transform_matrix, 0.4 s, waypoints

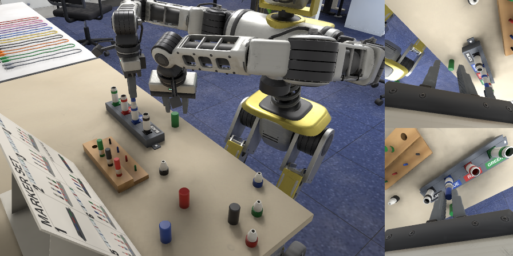R 336 -311 140, 1 0 -100, -51 -86 0, 13. L 331 -130 155, -31 -22 -92, 58 -82 0, 35. Base. Camera 854 387 601, -62 -54 -57, -66 75 1
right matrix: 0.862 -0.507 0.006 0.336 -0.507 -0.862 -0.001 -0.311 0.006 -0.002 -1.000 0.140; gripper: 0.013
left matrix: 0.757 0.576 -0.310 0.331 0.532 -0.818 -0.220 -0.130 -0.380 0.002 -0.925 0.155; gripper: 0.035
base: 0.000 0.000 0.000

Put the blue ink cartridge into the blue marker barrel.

right matrix: 0.862 -0.507 0.007 0.336 -0.507 -0.862 -0.001 -0.311 0.006 -0.003 -1.000 0.112; gripper: 0.007
